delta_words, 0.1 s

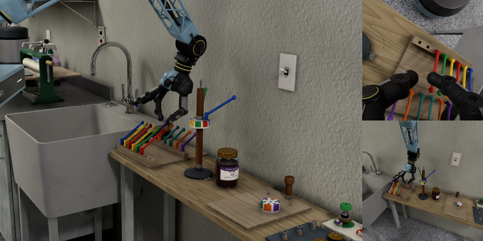R -50 431 1699, -31 95 2, -84 -29 45, 13, tips 0 -19 176, 30 121 160, 0 17 178, -30 122 160. Camera 612, 0 25 97, 100 -1 0

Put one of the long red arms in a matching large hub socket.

R left 28 down 42 away 16 tipnear 2 cw 6 tipleft 4 close 1t500500500i500504496m500500500r500503497
